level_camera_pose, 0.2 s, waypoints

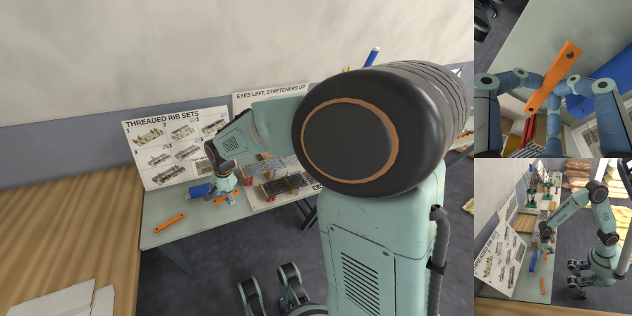R -47 551 338, 0 100 0, -50 0 87, 9, tips 0 -21 133, 4 6 132, -7 6 131. Base. Head -18 45. Camera 586, 0 71 71, 100 0 0
R488638335500600500450500587009t500500500i500500500m500500500 B500500500 E500500

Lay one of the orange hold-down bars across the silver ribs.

R506632337499600501421499561000t500514493i487489488m511492489 B500499501
